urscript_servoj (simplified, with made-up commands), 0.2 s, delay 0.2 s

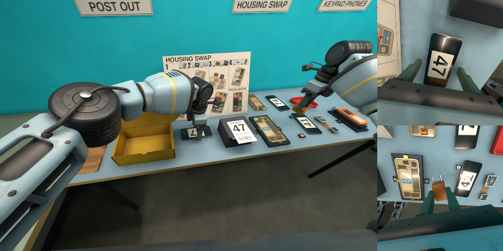R joints 106 45 -46 51 60 -108 -27, 613 -517 922, 0 0 -100, 39 -92 0, 29. L joints 123 -10 -111 49 107 -76 -28, 588 -61 826, -1 0 -100, -99 -11 1, 88. Torso joints 363. Base. Head -3 47. Camera 209 -4 1263, 68 -4 -73, -5 -100 0
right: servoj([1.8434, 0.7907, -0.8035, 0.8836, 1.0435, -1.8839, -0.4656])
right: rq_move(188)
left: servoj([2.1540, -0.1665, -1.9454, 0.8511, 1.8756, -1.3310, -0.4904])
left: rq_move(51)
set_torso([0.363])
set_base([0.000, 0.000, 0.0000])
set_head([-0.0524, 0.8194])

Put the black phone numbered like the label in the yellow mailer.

right: servoj([1.8441, 0.7897, -0.8039, 0.8812, 1.0430, -1.8833, -0.4668])
right: rq_move(255)
left: servoj([2.1264, -0.1709, -1.9508, 0.8387, 1.8587, -1.3139, -0.4943])
